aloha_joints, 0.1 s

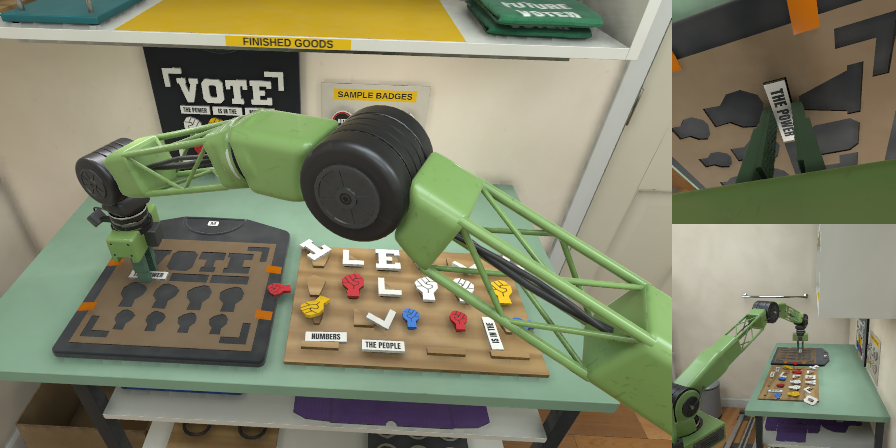R joints -7 64 48 0 69 -24, 1137 123 16, 0 0 -100, 50 -86 0, 19. Torso joints 557. Base. Camera 487 472 648, 42 -67 -61, -84 -54 2
[-0.114, 1.111, 0.832, 0.000, 1.198, -0.413, 0.18, 0.557, 0.000, 0.000, 0.000]

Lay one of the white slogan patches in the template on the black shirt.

[-0.114, 1.112, 0.832, 0.000, 1.197, -0.413, 0.33, 0.557, 0.000, 0.000, 0.000]
